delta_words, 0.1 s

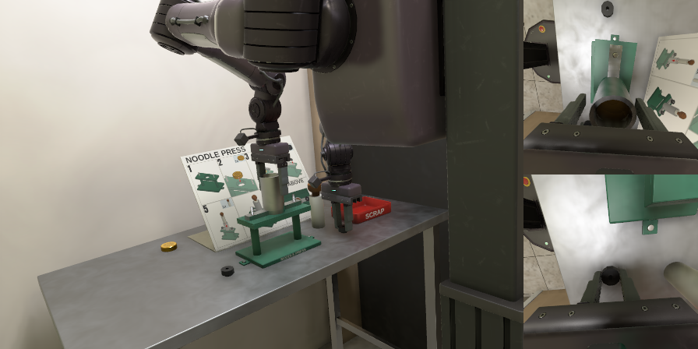R 188 386 1073, 0 100 0, -57 0 82, 29. L 3 246 1025, 0 100 0, -57 0 82, 82. Base. Camera 421, -2 20 98, 99 11 0

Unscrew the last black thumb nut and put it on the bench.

R down 13 tipaway 0 open 21 L left 1 up 1 tipaway 0 close 40 B500500500
